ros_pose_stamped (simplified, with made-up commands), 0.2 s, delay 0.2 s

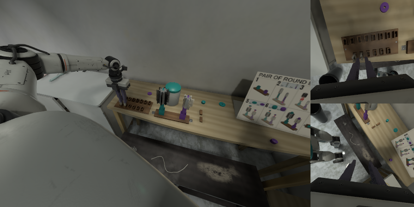R 443 -263 328, 9 28 -96, 95 -32 0, 51. L 409 538 73, 0 0 -100, 38 -92 0, 20. Base. Head 38 46. Camera 134 50 577, 55 43 -72, 61 -79 0
right_pose: {position: {x: 0.4425, y: -0.2633, z: 0.3282}, orientation: {x: -0.805, y: -0.575, z: -0.120, w: 0.087}}
right_gripper: {position: 0.0509}
left_pose: {position: {x: 0.4093, y: 0.5378, z: 0.0731}, orientation: {x: 0.981, y: 0.194, z: -0.001, w: 0.001}}
left_gripper: {position: 0.0205}
base: {forward: 0.0000, left: 0.0000, turn_left: 0.000}
head: {pan: 0.661, tilt: 0.800}

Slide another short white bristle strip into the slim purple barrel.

right_pose: {position: {x: 0.4427, y: -0.2635, z: 0.3282}, orientation: {x: -0.805, y: -0.575, z: -0.120, w: 0.087}}
left_pose: {position: {x: 0.4089, y: 0.5376, z: 0.0606}, orientation: {x: 0.981, y: 0.194, z: -0.001, w: 0.001}}
head: {pan: 0.659, tilt: 0.800}
